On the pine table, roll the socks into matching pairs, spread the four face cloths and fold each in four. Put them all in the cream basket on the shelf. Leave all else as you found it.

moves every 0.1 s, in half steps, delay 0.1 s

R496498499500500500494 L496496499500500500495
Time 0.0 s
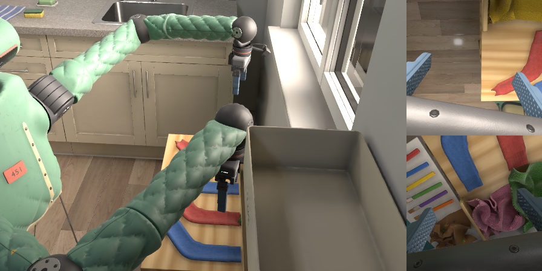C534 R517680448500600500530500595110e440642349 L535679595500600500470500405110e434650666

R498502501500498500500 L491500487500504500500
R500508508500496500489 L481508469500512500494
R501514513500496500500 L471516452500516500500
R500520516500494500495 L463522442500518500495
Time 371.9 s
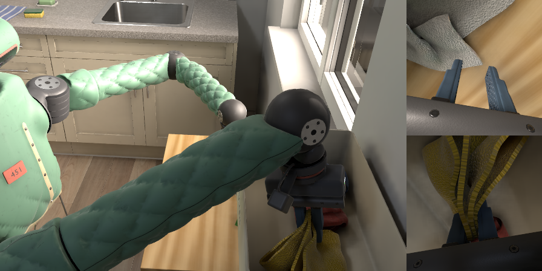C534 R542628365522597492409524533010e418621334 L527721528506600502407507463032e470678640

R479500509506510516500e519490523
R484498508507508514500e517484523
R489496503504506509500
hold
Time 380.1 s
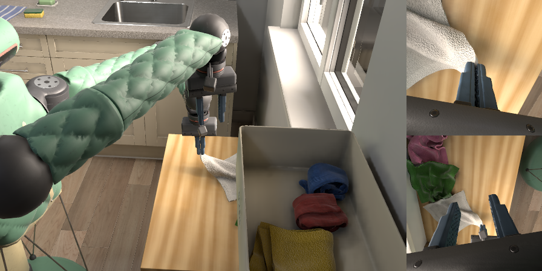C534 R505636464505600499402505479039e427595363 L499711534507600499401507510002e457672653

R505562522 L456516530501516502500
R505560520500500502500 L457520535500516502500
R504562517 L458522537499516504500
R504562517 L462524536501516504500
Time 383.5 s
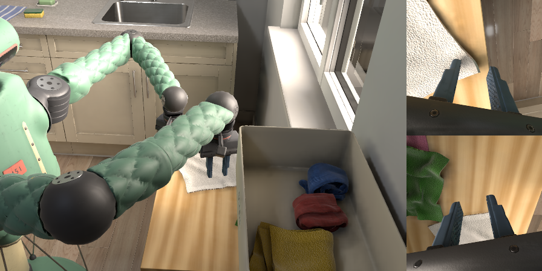C534 R511689479500600500403500477033e446617371 L472727560491600502411491544036e423669672

hold
R508502510 L504478501500494500500
R519508523 L508458502500488500500
R528514538 L515450506500486500500
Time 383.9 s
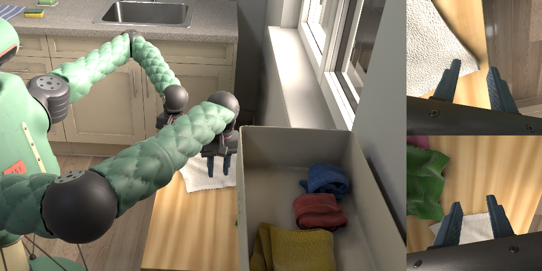C534 R512690480500600500403500476033e447618372 L473725560491600502409491541036e423669672

R534518545 L519454507500486500500
R535522550500498500500 L531470510500482500500
R535524552500496502500 L540488512500478498500
R536526556500494502500 L556498514500474498500
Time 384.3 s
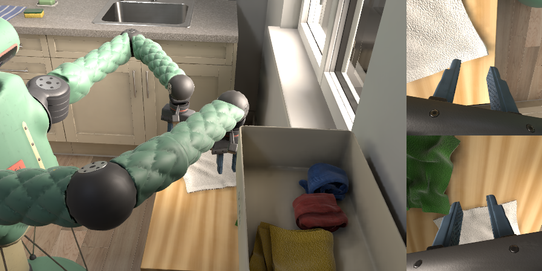C534 R520694490499600500403499476033e453621382 L479718562491600501405491530036e424668672

R537526560500494502500 L570498517500474498500
R538530563500494502500 L582496520500474498500
R540532563500496502500 L588496519502474499497
R538532563500496502500 L588496519502474499500
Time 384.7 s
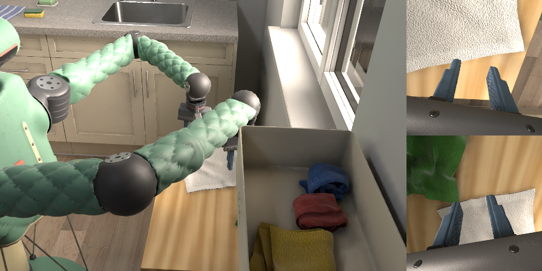C534 R528701503496600499404496472033e460627396 L494718566492600500401492511036e427669671

R537532560500496502500 L588496519500476498500e542506481
R533532558500496502500 L584496520500476498500e540502481
R530534553500496502500 L576494517500474498500
R524534545500494502500 L563496513500474498500
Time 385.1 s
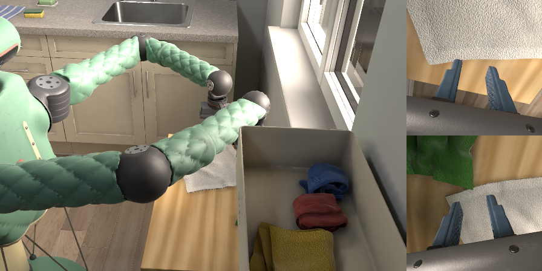C534 R537710517493600498405493468033e467636416 L515718571492600498401492491033e436670666

R521530534 L549498512500476498500
R518532527500498500500 L535504509502480499500
R515532522 L526510504502484499500
R510530517 L518514502502486499500
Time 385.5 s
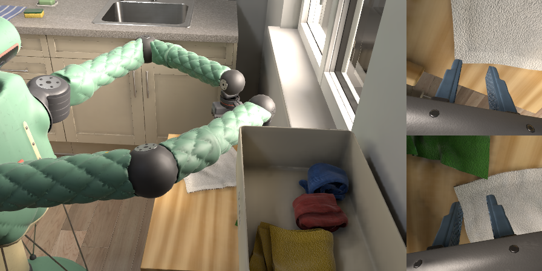C534 R541716523492600498406492466033e468641423 L523719573492600498403492477033e439671665

R507524512 L512514503500486498500
R502512507 L504508501
hold
hold
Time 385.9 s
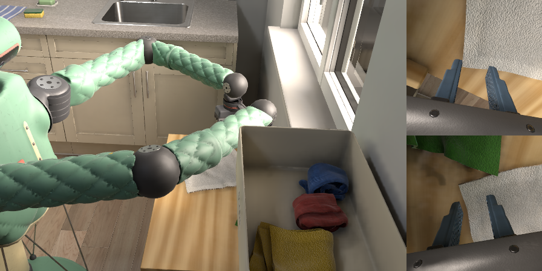C534 R543721526493600498406492467033e469645428 L525722574493600498405493470033e440672664

R499496498
R499500498 L500500500500498500500
R500514498500498500500 L502512499500496500500
R501530496500496500500 L503524497500492500500
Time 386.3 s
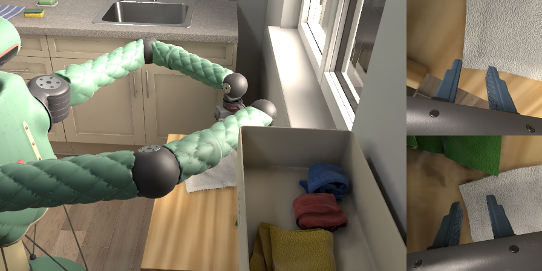C534 R543721526493600498406493466033e469645428 L526722574493600498405493469033e440672664

R503538495500494500500 L503532497500490500500
R503534495 L503530497500492500500
R500524498500498498500 L501522496
R498512500500498498500 L499512498500498500500
